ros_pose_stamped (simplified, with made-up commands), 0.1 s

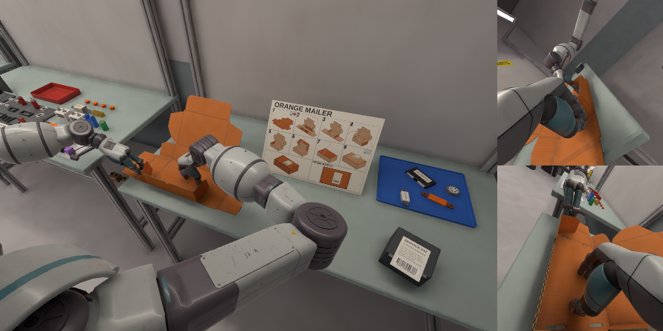R 659 27 23, 0 0 -100, 39 92 0, 60, tips 21 17 153, 30 98 154, 6 99 154. L 607 260 50, 19 -40 -90, 4 92 -40, 0, tips 21 -49 152, 31 -64 154, 6 -63 154. Base. Camera 133 -469 772, 65 29 -71, 38 -92 -3
right_pose: {position: {x: 0.6587, y: 0.0269, z: 0.0229}, orientation: {x: 0.197, y: 0.980, z: 0.001, w: 0.001}}
right_gripper: {position: 0.0604}
right_thumb: {thumb_x: 0.0214, thumb_y: 0.0173, thumb_z: 0.1532}
right_index: {index_x: 0.0299, index_y: 0.0975, index_z: 0.1545}
right_middle: {middle_x: 0.0058, middle_y: 0.0985, middle_z: 0.1545}
left_pose: {position: {x: 0.6067, y: 0.2605, z: 0.0501}, orientation: {x: 0.000, y: 0.974, z: -0.205, w: 0.097}}
left_gripper: {position: 0.0000}
left_thumb: {thumb_x: 0.0207, thumb_y: -0.0493, thumb_z: 0.1523}
left_index: {index_x: 0.0307, index_y: -0.0642, index_z: 0.1543}
left_middle: {middle_x: 0.0062, middle_y: -0.0627, middle_z: 0.1539}
base: {forward: 0.0000, left: 0.0000, turn_left: 0.000}

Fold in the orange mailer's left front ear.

right_pose: {position: {x: 0.6581, y: 0.0258, z: 0.0036}, orientation: {x: 0.197, y: 0.980, z: -0.006, w: -0.002}}
right_thumb: {thumb_x: 0.0224, thumb_y: 0.0213, thumb_z: 0.1532}
right_index: {index_x: 0.0300, index_y: 0.1035, index_z: 0.1546}
right_middle: {middle_x: 0.0056, middle_y: 0.1001, middle_z: 0.1552}
left_pose: {position: {x: 0.6211, y: 0.2119, z: 0.0521}, orientation: {x: 0.011, y: 0.988, z: -0.146, w: 0.053}}
left_gripper: {position: 0.0005}
left_thumb: {thumb_x: 0.0209, thumb_y: -0.0510, thumb_z: 0.1517}
left_index: {index_x: 0.0305, index_y: -0.0626, index_z: 0.1538}
left_middle: {middle_x: 0.0061, middle_y: -0.0636, middle_z: 0.1542}
base: {forward: -0.0001, left: 0.0000, turn_left: 0.000}
